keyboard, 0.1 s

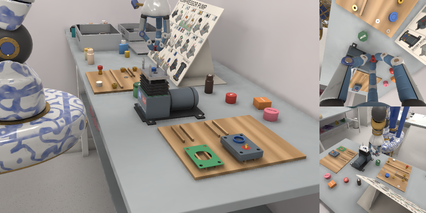R -4 241 1014, 1 100 1, 95 -1 31, 10, tips 0 -12 146, 12 7 146, -11 6 147. Base. Camera 406, 1 40 92, 100 -3 0

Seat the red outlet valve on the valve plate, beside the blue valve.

> r8 s22 e2 x10
